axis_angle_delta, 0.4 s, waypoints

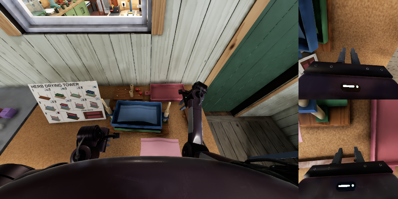R 516 -236 84, -1 26 -97, 100 2 -1, 36. L 255 241 112, 6 0 -100, -100 0 -6, 16. Base. Head 0 54. Camera 125 7 722, 58 0 -81, 0 -100 0

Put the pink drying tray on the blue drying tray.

right position: 9.7 6.2 -1.8; rotation: -0.28 -0.92 -0.27 0.4
left position: 0.0 0.0 0.0
base: 0.0 0.0 0.0
